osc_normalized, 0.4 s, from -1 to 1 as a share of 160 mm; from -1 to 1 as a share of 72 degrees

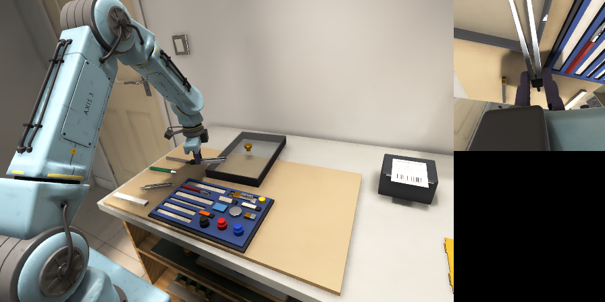R 573 106 86, 0 0 -100, -88 -47 0, 19. Base. Camera 16 -402 499, 72 50 -48, 51 -85 -12

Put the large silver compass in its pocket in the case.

[-0.300, -0.173, -0.185, 0.002, -0.007, -0.316, 0.99, 0.000, 0.000, 0.000]
